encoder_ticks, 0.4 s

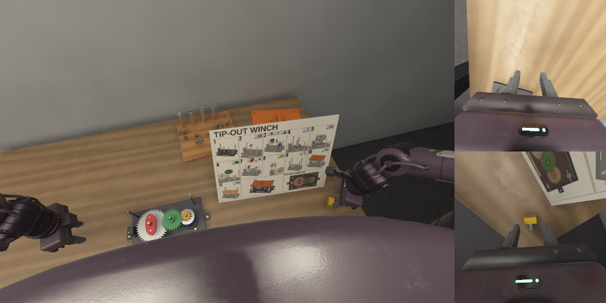R joints 77 90 -126 109 -42 -15 44, 260 -433 914, 0 0 -100, 85 -52 0, 44. L joints 92 92 -130 114 -55 -14 -144, 287 417 961, 0 0 -100, 95 32 0, 41. Torso joints 919. Base. Head -10 60. Camera 119 -11 1613, 49 -9 -87, -17 -98 0
2923,3074,613,3292,1564,1881,2549,44,3098,3099,569,3346,1427,1884,404,41,919,0,0,2048,1935,2731

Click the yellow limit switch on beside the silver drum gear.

2777,2999,674,3220,1655,1891,2552,44,3098,3100,569,3346,1428,1884,404,41,919,0,0,2048,1935,2730
